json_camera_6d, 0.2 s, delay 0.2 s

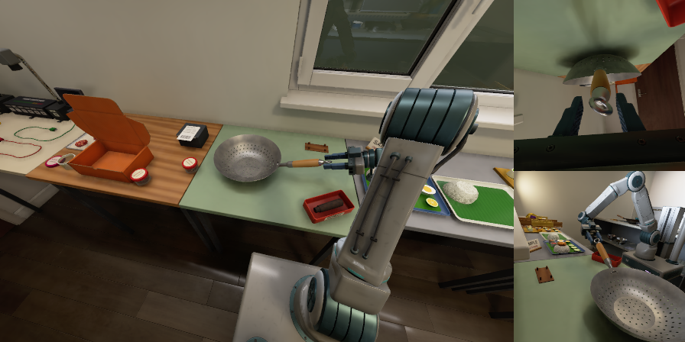R 277 -36 673, -87 4 50, -34 69 -64, 44. Base. Camera 635, 0 -66 -75
{"arm": {"position": [0.277, -0.036, 0.673], "rotation": [0.372, 0.723, 0.582, -0.336, 0.690, -0.641], "gripper": 0.044}, "base": [0.000, 0.000, 0.000]}

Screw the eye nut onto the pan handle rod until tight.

{"arm": {"position": [0.277, -0.035, 0.672], "rotation": [0.490, -0.134, 0.862, 0.106, 0.990, 0.094], "gripper": 0.044}, "base": [0.000, 0.000, 0.001]}
